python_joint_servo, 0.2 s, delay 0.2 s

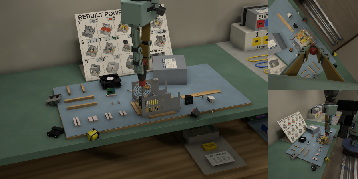R joints -42 49 59 -1 71 -155, 765 650 217, 1 -1 -100, -29 96 -2, 30. Torso joints 67. Base. Camera -223 1558 816, 67 -59 -46, -67 -74 -3
arm.servo_j([-0.729, 0.861, 1.038, -0.017, 1.244, -2.698])
arm.gripper.move(0.030)
torso.move(0.067)
base.move(0.000, 0.000, 0.000)

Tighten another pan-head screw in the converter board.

arm.servo_j([-0.729, 0.862, 1.046, -0.018, 1.232, -2.698])
arm.gripper.move(0.021)
